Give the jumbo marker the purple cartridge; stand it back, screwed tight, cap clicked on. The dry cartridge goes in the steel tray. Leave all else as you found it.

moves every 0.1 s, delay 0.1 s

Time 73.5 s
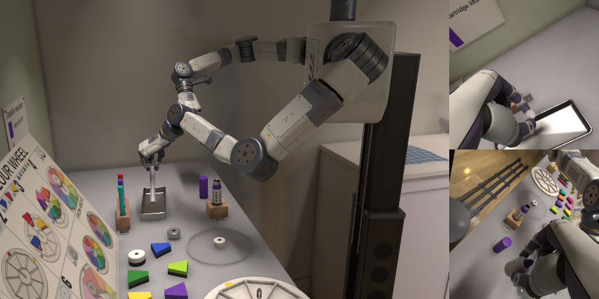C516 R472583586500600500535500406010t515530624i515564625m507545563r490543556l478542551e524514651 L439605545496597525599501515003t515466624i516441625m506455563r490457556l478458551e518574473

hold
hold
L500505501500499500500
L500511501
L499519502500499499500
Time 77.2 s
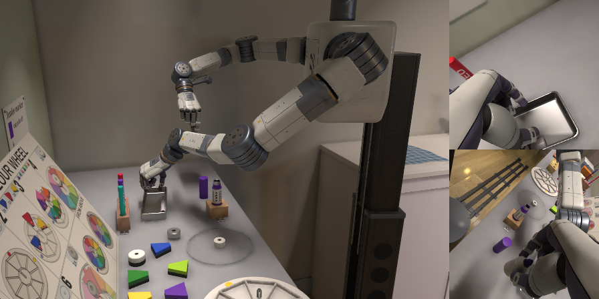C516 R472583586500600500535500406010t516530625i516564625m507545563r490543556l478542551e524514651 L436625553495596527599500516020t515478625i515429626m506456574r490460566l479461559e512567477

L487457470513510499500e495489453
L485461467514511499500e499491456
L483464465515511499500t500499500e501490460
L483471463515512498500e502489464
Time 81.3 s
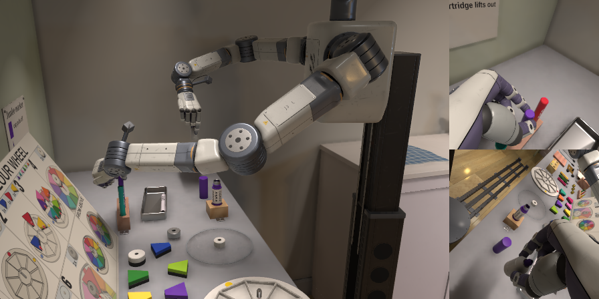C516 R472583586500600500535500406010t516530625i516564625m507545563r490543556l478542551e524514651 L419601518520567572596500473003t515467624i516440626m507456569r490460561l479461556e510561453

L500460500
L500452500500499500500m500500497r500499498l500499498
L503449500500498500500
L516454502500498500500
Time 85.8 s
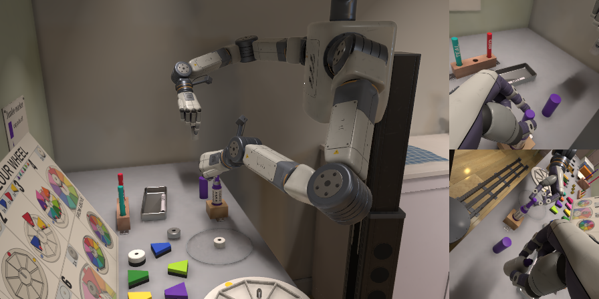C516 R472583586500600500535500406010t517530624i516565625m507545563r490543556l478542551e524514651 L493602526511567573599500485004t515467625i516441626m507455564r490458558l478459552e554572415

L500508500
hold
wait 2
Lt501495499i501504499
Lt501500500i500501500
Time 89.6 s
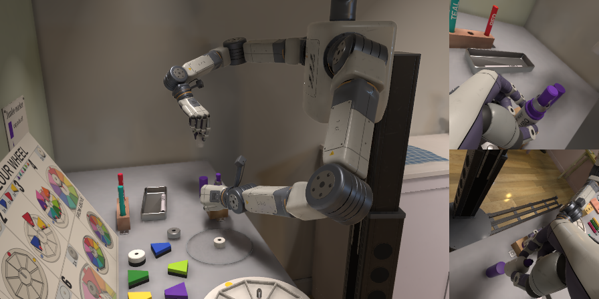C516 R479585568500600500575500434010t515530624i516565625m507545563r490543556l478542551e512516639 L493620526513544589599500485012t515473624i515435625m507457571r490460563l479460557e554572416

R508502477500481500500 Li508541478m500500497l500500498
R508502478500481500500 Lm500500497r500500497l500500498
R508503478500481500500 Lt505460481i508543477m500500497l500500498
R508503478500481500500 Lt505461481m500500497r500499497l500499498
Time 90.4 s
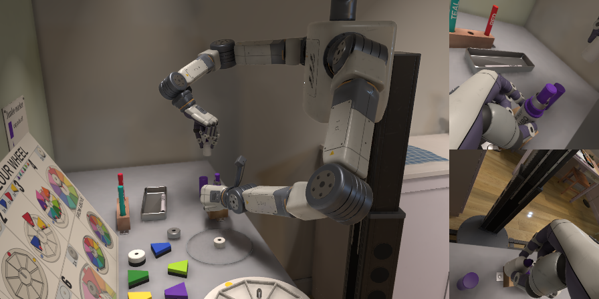C516 R485587549500600500599500483010t515530624i516565625m507545563r490543556l478542551e499517618 L494620526513544589599500485011t515471624i515433625m507457564r490459557l478459552e554572416

R509503478500482500500 Lm500499499r500499499l500499499
R508503477500482500500
R508503477500481500500
R509503476500481500500t503517495 Lm500499500r499499499
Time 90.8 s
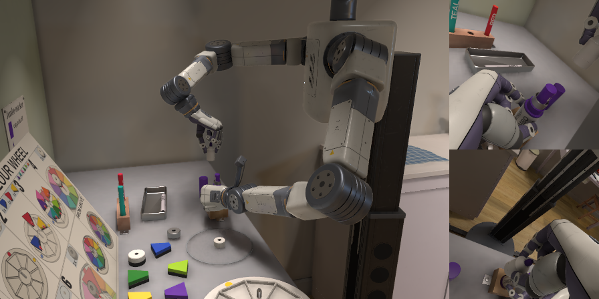C516 R489588540500600500599500510010t515530624i516565625m507545563r490543556l478542551e495518605 L494620526513544589599500485011t515471624i515433625m507456563r490458556l478458551e554572416

R509503476500482501500
R508505477500483501500
R507507480500485500500
R505509486500490500500
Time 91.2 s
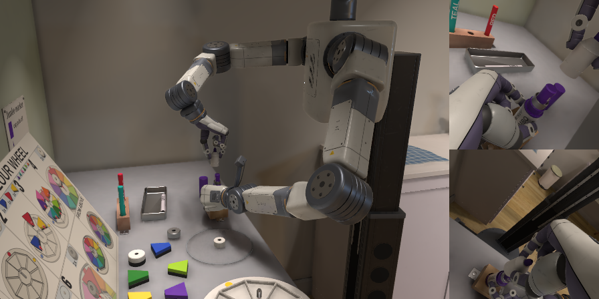C516 R492590530500600500593500535010t517530624i516564625m507545563r490543556l478542551e493519592 L494620526513544589599500485012t515471624i515433625m507455563r490457556l478458551e554572416

R503509493500495500500
R501506498500498500500
hold
hold
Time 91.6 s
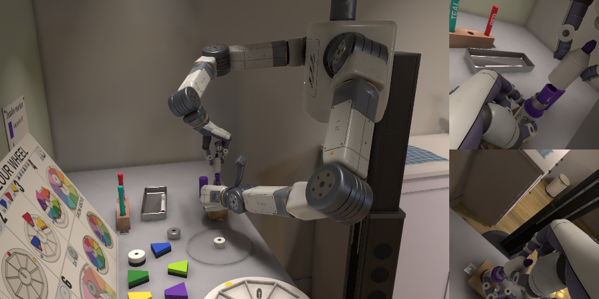C516 R493593527500600500591500542010t517530624i516564625m507545563r490543556l478542551e493521586 L494620526513544589599500485012t515471624i515433625m507455563r489457556l478458551e554572416

hold
R500500500
Re499488496
Re498478491
Re499474490 Le500500500
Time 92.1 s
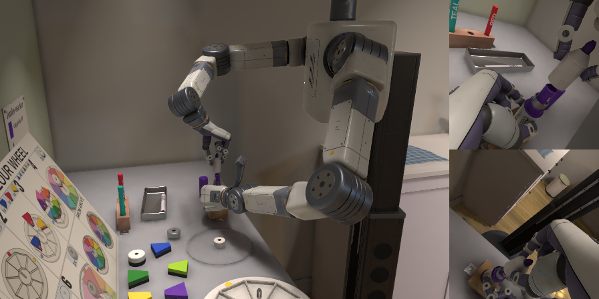C516 R493593527500600500591500542010t517530624i516564625m507545563r490543556l478542551e493519586 L494620526513544589599500485012t515471624i515433625m507455563r489457556l478458551e554572416

Re500476488
R500501499t501517495
R501506499
R501509499
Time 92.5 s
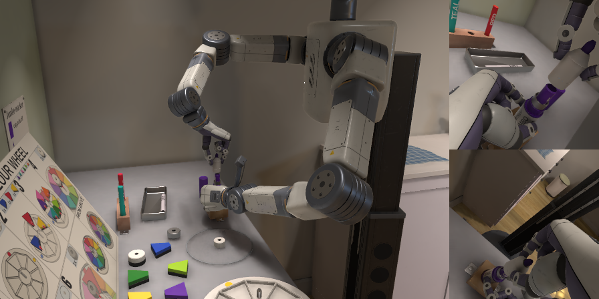C516 R493593527500600500591500542010t517530624i516564625m507545563r490543556l478542551e493510582 L494620526513544589599500485012t515471624i515433625m507455563r489457556l478458551e554572416

R500512499
R500514500
R500514500
R501513500
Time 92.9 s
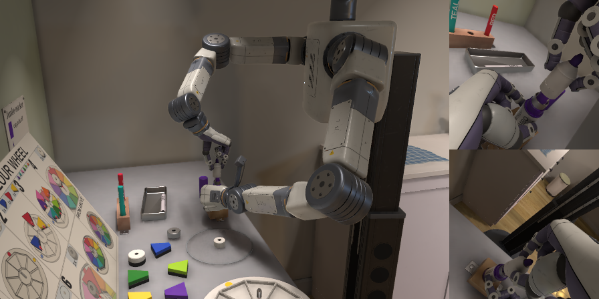C516 R493598527500600500591500542010t516530624i516564625m507545563r490543556l478542551e493513581 L493620526513544589599500485012t515471624i515433625m507455563r489457556l478458551e554572416

R500511500
R500508500500508500500
R500504500500521500500
R500502501500535500500
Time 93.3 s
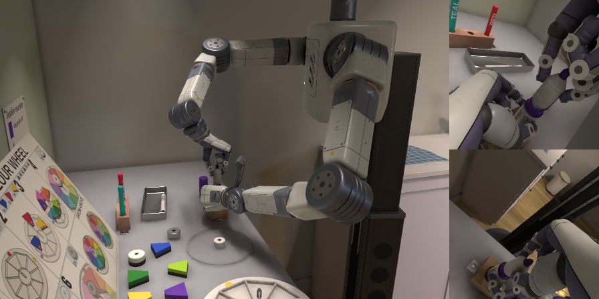C516 R494602527500600500592500538010t516530624i516564625m507545563r490543556l478542551e493516581 L494620526513544589599500485012t515471623i515433625m507455563r489457556l478458551e554572416

R500502501500547500500
R499502501500553500500
R500502501499556500500
R500502500499557500500
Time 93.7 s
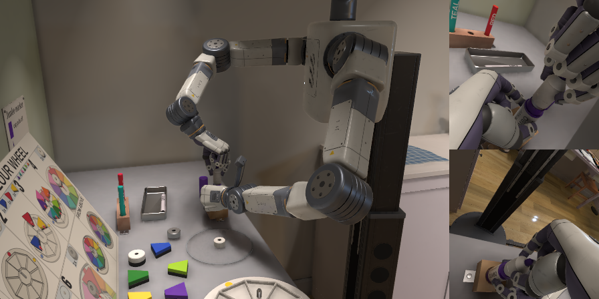C516 R494602527500600501598500479010t516530624i516564625m507545563r490543556l478542551e493517594 L494620526513544589599500485012t515471623i515433625m507455563r489457556l478458551e554572416

R500502501499557500500
R500502501500556500500e509477530
R500502500500554500500
R500502500499544500500
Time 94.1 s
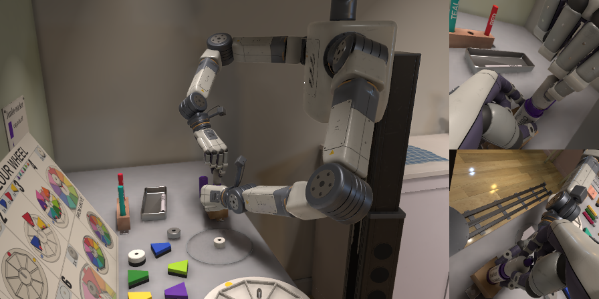C516 R494603527500600501554501416010t516530624i516564625m507545563r490543556l478542551e497511611 L494620526513544589599500485012t515471623i515433625m507455563r489457556l478458551e554572416

R500501500499526500500 L500500499500500500500
R500502500499513500500 L500500500
R500502500500508500500
R500502501500507500500
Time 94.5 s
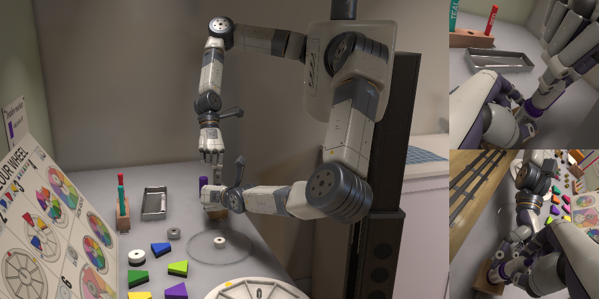C516 R494603527500600500513500401010t516530624i516564625m507545563r490543556l478542551e497499609 L494620526513544589599500485012t515470623i515433625m507455563r489457556l478458551e554572416

R500502501500507500500
R500502500500507500500 Lt507462481
R500502500500507500500
R500501500500507499500
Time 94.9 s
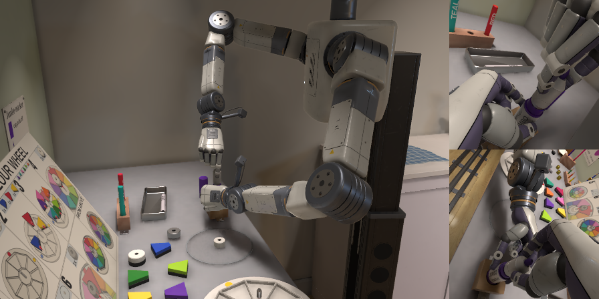C516 R493603527500600500503500400010t516530624i516564625m507545563r490543556l478542551e497493605 L494620526513544589599500485012t515470623i515433625m507455563r489457556l478458551e554572416

R500501500500507499500
R500502500500507500500e500492488
R500501499499507501500e500496494
R500501500500507500500e500501501
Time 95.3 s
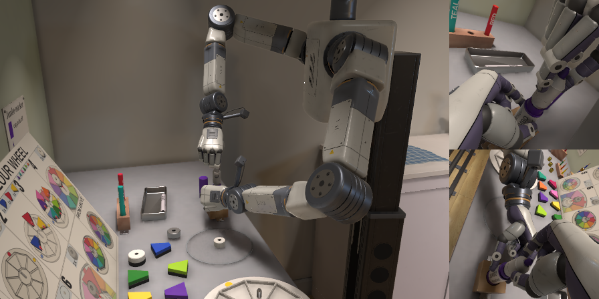C516 R493603527500600499493500400010t516530624i516564625m507545563r490543556l478542551e497489600 L494620526513544589599500485012t516470623i515433625m507455563r489457556l478458551e554572416

R500502501501508500500e500503504
R500502502501507500500
R501502501500507500500
R500502500500521500500
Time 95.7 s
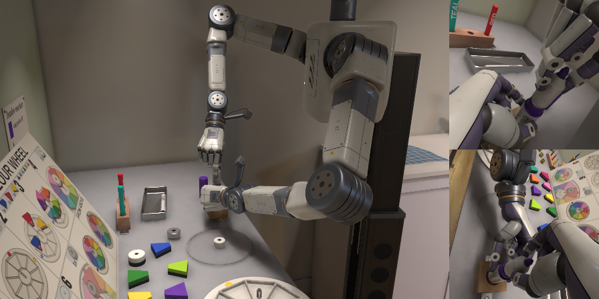C516 R493603527500600500483500401010t516530624i516564625m507545563r490543556l478542551e498490601 L494620526513544589599500485012t516470623i515433625m507455563r489457556l478458551e554572416

R500501499500540500500e497508498
R500501500500552500500
R500502500500555500500e493541505
R500502501500556500500e493563512
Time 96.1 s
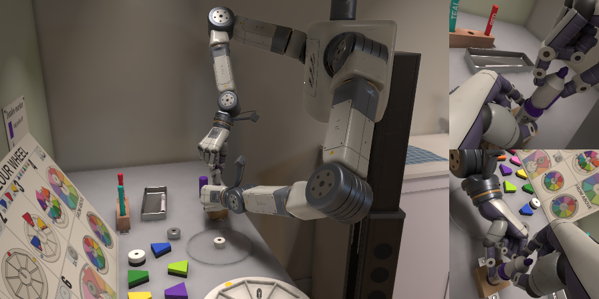C516 R493602527500600499440500420010t516530624i516564625m507545563r490543556l478542551e497492601 L494620526513544589599500485012t516470623i515432625m507455563r489457556l478458551e554572416

R501502503501556499500e493565501
R501502503501556499500e493545477
R501502500501556500500e494532462 Lt505463482i509545476
R501502498501556501500
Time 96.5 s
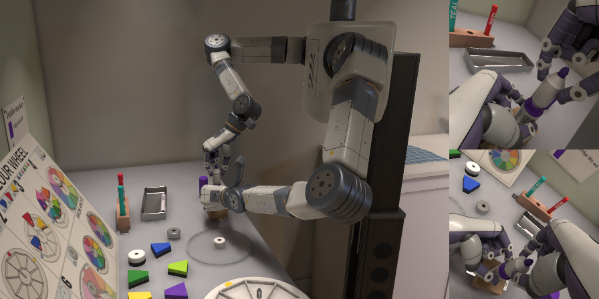C516 R493603528501600499401501487010t515530624i516564625m507545563r490543556l478542551e494514600 L493620526513544589599500485012t516470623i515432625m507455563r489457556l478458551e554573416

R500502499501557500500e500533467
R500502501500550500500
R501501502500541500500
R501502501501526500500
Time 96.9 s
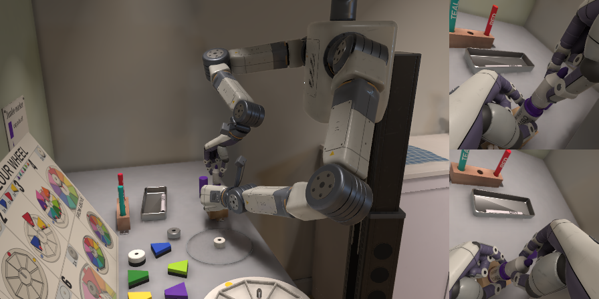C516 R493603527500600499419500559010t515530624i516564625m507545563r490543556l478542551e494527587 L494620526513544589599500485012t516470623i515432625m507455563r489457556l478458551e554573416

R501502500501512500500
hold
hold
hold
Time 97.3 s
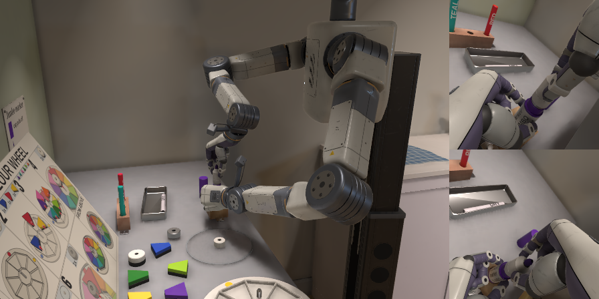C516 R493603527499600500436500577010t516530624i516564625m507545563r490543556l478542551e494531584 L494620526513544589599500485012t516470623i515432625m507455563r489457556l478458551e554573416

R500501501500499499500t502511497i501489497
R500501500500498500500t500503499i500497499
R500501500500495500500t500498500i500502500
R500501500500492500500t500497500i501504500e499494501
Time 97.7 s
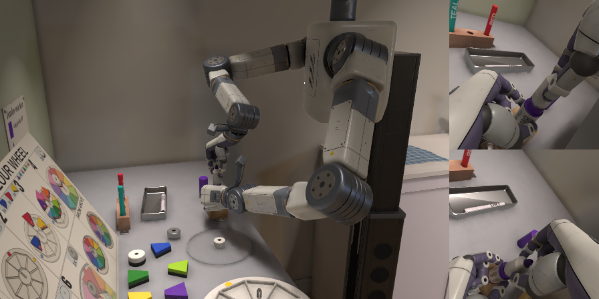C516 R493603527499600500434499575011t516529624i515565625m507545563r490543556l478542551e494531584 L494620526513544589599500485012t516470623i515432625m507455563r489457556l478458551e554573416

R500501500500482500500t500494500i501506500m500500501r500500501l500500501
R500501500500471500500t499494500i500505500m500499505r500500503l500498503
R500500501500458500500t499496500i499502500m500498507r500499504l501497504e497474520
R500500501499449499500t500499500m499498508r500498507l501499503e501483536
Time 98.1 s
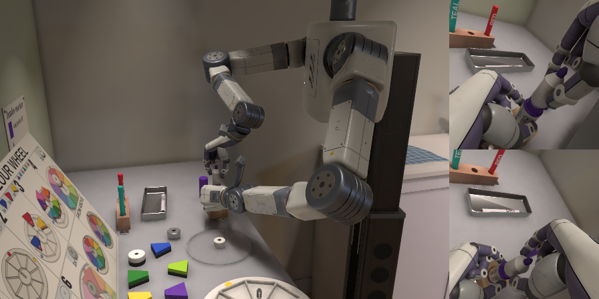C516 R493603527500600500414500551020t515523625i516571625m507545566r490542558l478541553e494527587 L493620526513544589599500485012t516470623i515432625m507455563r489457556l478458551e554572416

R500499500500445499500m499500506r500499504l501498503e505493550
R500500501500444500500t500501500r500501503l501498503
R500499501499444501500m500500502r500500502e509475545
R500499500499443500500r500500502l500500502
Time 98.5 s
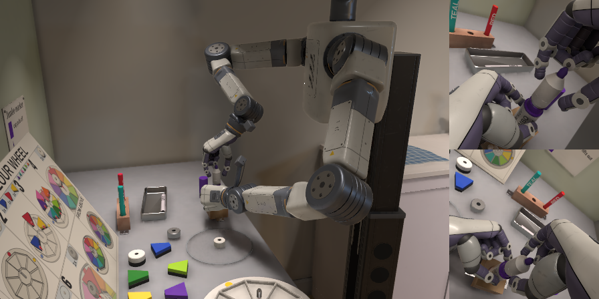C516 R493603527500600501403500475020t515523625i515571625m506544573r490541563l479538557e495521603 L493620526513544589599500485012t516470623i515432625m507455563r489457556l478458551e554573416

R500499499499443500500m500500501e509463526
R500500499499443499500r500500502
R500500499500443499500r500499501l500501501e500448482
R499499499499446500500r500499501
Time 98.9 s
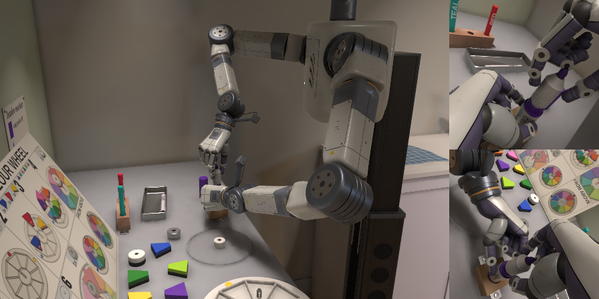C516 R494603527500600501453500412019t515523625i515571625m506543574r490541565l478538558e498506613 L494620526513544589599500485012t516470623i515432625m507455563r489457556l478458551e554572416

R498498499499457500500
R499499499499469499500m500500501e499480471 Lt504463482
R500499500500475499500e499492482
R501500502501477499500
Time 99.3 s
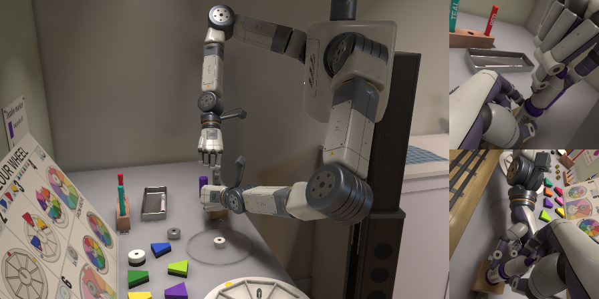C516 R493603527500600499508499400019t515523625i515571625m506543574r490540566l478539559e497490600 L494620526513544589599500485012t516470623i515432625m507455563r489457556l478458551e554572416

R500500501500473500500e497504491
R501500498500461500500e495516495
R501500498500450500500e492531496
R500501500501444500500e491540493
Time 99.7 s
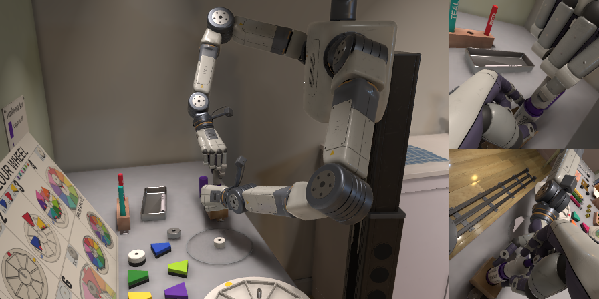C516 R494603527500600500554500416019t515523625i515571625m506543574r490540566l478539559e496492596 L494620526513544589599500485012t515470623i515432625m507455563r489457556l478458551e554572416

R499501502501444500500e492545490
R500501502501443500500e494546484
R500500501500444500500e496541477 Le500500499
R500500499500444500500e498533470
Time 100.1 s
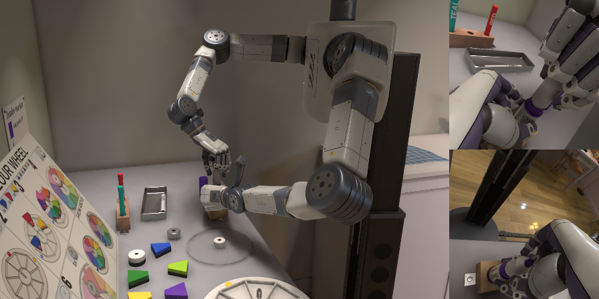C516 R493603527500600500598500481019t515523625i515571625m506543574r490540566l478539559e493509593 L493620526513544589599500485012t515470623i515432625m507455563r489457556l478458551e554573416

R501500499501443500500
R502500499501443500500e501507464
R501499499501443500500e502514473
R501500500501443500500e503525486
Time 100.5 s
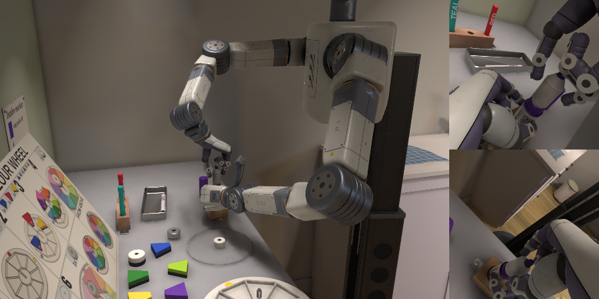C516 R493603527500600500581500558019t515523625i515571625m506543574r490540566l478539559e493518580 L493620526513544589599500485012t515470623i515432625m507455563r489457556l478458551e554573416

R501501501500446500500e504531496
R501500500500455500500e504527501
R501500500500466500500e503517502
R501500499500482501500
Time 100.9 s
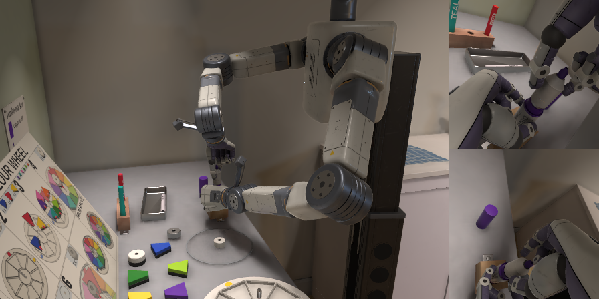C516 R493603527500600500524500597019t515523625i515571625m506543574r490540566l478539559e494528577 L494620526513544589599500485012t515470623i515432625m507455563r489457556l478458551e554572416

R500500499
hold
hold
hold
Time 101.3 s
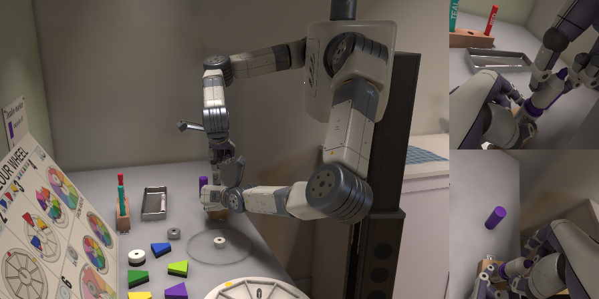C516 R493603527499600500514500599019t515523625i515571625m506543574r490540566l478539559e495530577 L494620526513544589599500485012t515470623i515432625m507455563r489457556l478458551e554572416

Re498489496
Re497476490
Re497465486
Re499462483
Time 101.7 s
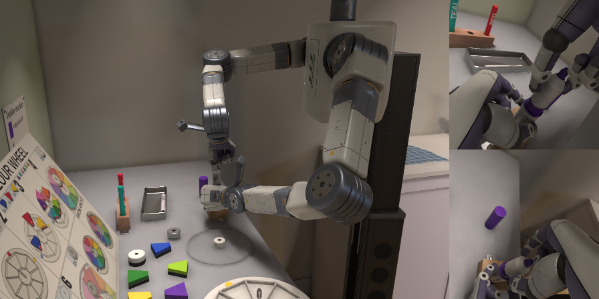C516 R493603527499600500514500599019t515523625i515571625m506543574r490540566l478539559e494525575 L494620526513544589599500485012t515470623i515432625m507455563r489457556l478458551e554572416

Re502464479
R500499500500500499500e504465479
Rt500505500i500496500e506465476
R499498499
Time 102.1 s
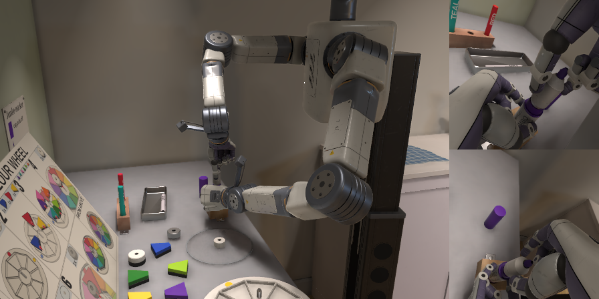C516 R493603527500600500514500599019t515523625i515571625m506543574r490540566l478539559e494511568 L494620526513544589599500485012t515470623i515432625m507455563r489457556l478458551e554572416

R500498498500501500500t500505500i500496500e500500500
R499498499500502500500t500505500i500496500e498507506
R499500501500503500500t499500500i500496500e498510506
R500500501500503500500t500501500i500499500e498510506
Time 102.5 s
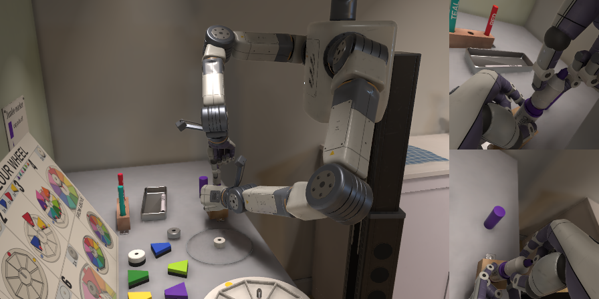C516 R493602527500600500516500599012t515528625i515567626m506543574r490540566l478539559e495507566 L494620526513544589599500485012t515470623i515432625m507455563r489457556l478458551e554572416

R501500499500508500500t501508498i501493498m500500498r500500499e497517510
R500500499500520500500t502515495i502487496m500500497r500500497l501500497
R500501501500533500500t502518494i502484495m500500497
R499500501500546500500m500500497r500500497
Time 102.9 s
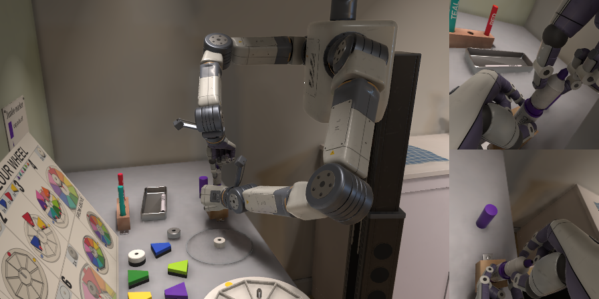C516 R493602527500600500535500593010t515530624i516565625m506543572r490540564l479539558e494513569 L494620526513544589599500485012t515470623i515432625m507455563r489457556l478458551e554572416

R500500501500553500500t501515496i501486496m500500497r500500497l501501498
R500500500500556500500t501512497i501488497m500500497l501501498
R500500500499557500500t501514496i502486496m500500497r500500497l500501498
R500500501499556500500t502516495i503484495m500500497r500500497l500500498
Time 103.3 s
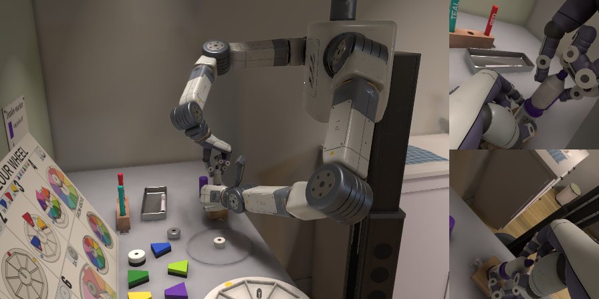C516 R493603527500600501590500543009t515530624i515565625m506543569r490540561l479540555e493518579 L494620526513544589599500485012t515470623i515432625m507455563r489457556l478458551e554572416

R500500501500556500500m500500497l500500498
R500500501500556500500m500500497r500501497l500501498e505499548
R501500500499557500500m500500497
R500500500499557500500
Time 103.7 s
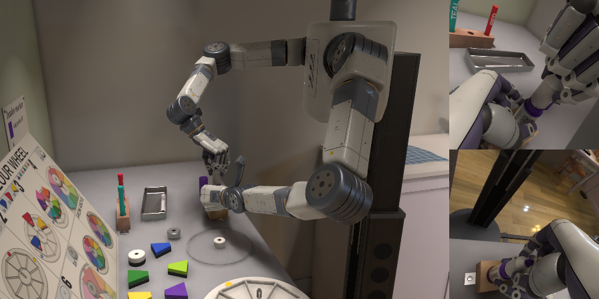C516 R493603527500600501593500464009t515530624i516565625m506544565r490541558l479541552e494520597 L493620526513544589599500485012t515470623i515432625m507455563r489457556l478458551e554572416

R500500501499556500500e511482541 Le500500501
R500500501500556501500m500501499r499501499l500501499
R501500500500549501500
R501500499499531500500
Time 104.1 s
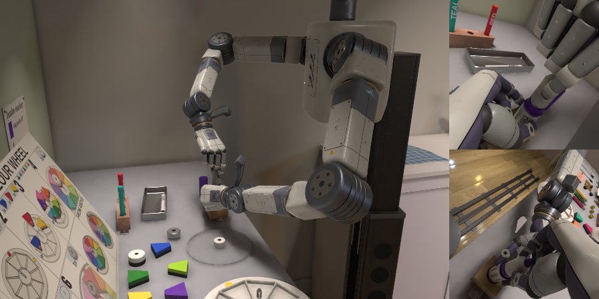C516 R493603527500600501539501408009t515530624i516565625m506544563r490541556l478542551e498512613 L493620526513544589599500485012t515470623i515432625m507455563r489457556l478458551e554572416

R500500499499515500500m500501500r500502499
R499500500500508500500t502515496i501486496
R499500500500507500500t502509498i501491498
R500500500500507500500t501507498i500493498
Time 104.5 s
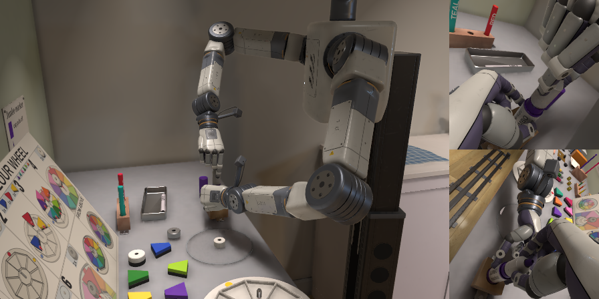C516 R493603527500600500516500401010t515530624i515565625m506545563r490543556l478542551e498503613 L493620526513544589599500485012t515470623i515432625m507455563r489457556l478458551e554572416

R500500500500507500500
R500500500500507500500r500500501
R500500500500507500500
R500500500500507500500
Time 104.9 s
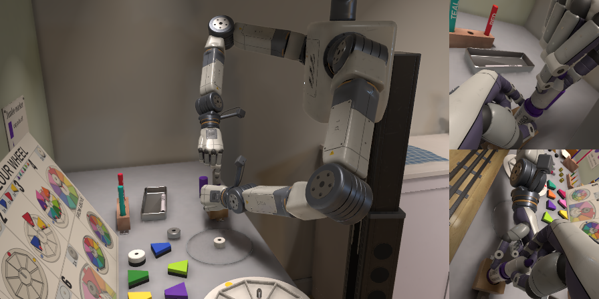C516 R493603527501600500506500400011t516530624i515566625m506545563r490543556l478542551e498498609 L493620526513544589599500485012t515470623i515432625m507455563r489457556l478458551e554572416

R500500500500507500500
R501499499500507500500
R501499499500507500500
R499499500500507500500e500491488
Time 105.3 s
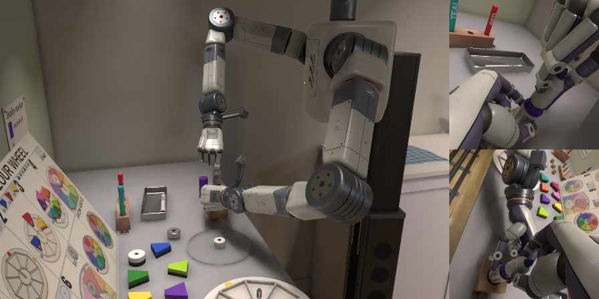C516 R493603527501600500496500400011t516529624i515566625m506545563r490543556l478542551e497492603 L494620526513544589599500485012t515470623i515432625m507455563r489457556l478458551e554572416

R499499499499507501500e500497498
R499500501500508501500e500503503
R500501501501520500500e500503505
R500500501501539500500
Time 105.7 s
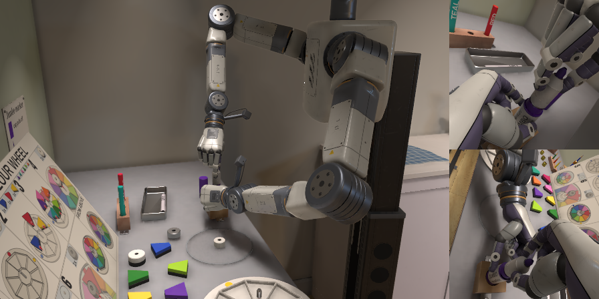C516 R493603527500600499483499401011t516529624i515566625m506545563r490543556l478542551e497490601 L493620526513544589599500485011t515470623i515432625m507455563r489457556l478458551e554572416

R500500500500552500500e496519507
R500500500500556500500i501492498e494539511
R500501502500556500500t500510498i502490498e493550507
R499501503501557500500t500512497i502488497
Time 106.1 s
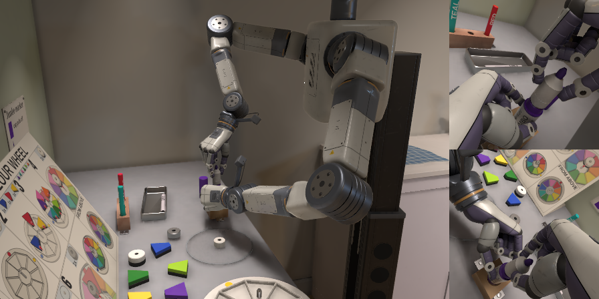C516 R493603527501600499423500437011t516529624i515565625m506545563r490543556l478542551e496498604 L494620526513544589599500485011t515470623i515432625m507455563r489457556l478458551e554572416

R499500501501558500500t501513496i502487496r500500499
R500500499501557501500t501515496i502485496
R500500499501557501500t501517495i502484495
R499500500501556501500e500536469
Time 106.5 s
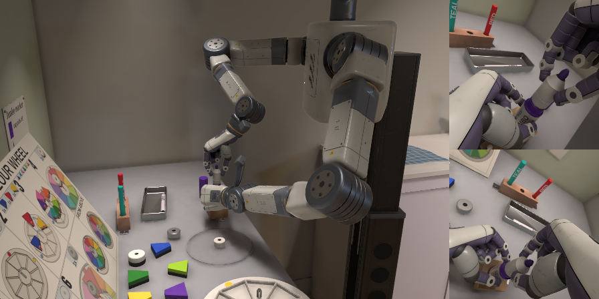C516 R493603527501600499401501514010t515530624i516565625m506545563r490543556l478542551e493516596 L494620526513544589599500485012t515470623i515432625m507455563r489457556l478458551e554572416

R499500501501551500500
R500500501501543500500
R500500501501527500500
R500500500501512501500t501514496i502487496
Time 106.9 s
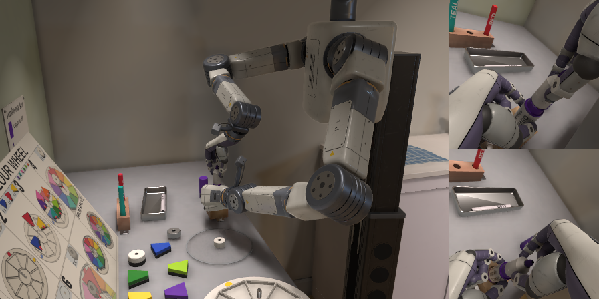C516 R493603527500600500432501573010t515530624i515565625m506545563r490543556l478542551e494530586 L494620526513544589599500485012t515470623i515432625m507455563r489457556l478458551e554573416

R500500500t501509498i501492498
R500500500500500500500t501507498i501493498
hold
Rt500505499i500495499
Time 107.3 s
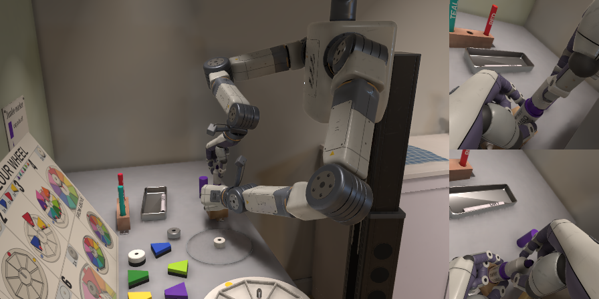C516 R493603527500600500436500577011t515529624i515565625m506545563r490543556l478542551e495532584 L494620526513544589599500485012t515470623i515432625m507455563r489457556l478458551e554573416

R500500500500499500500t500502500i500499500
R500500500500497500500t500499500i500501500e499495500
R500500500500495500500t500497500i500503500
R500500500500491500500t500496500i500505500 Lt504464483i510545475
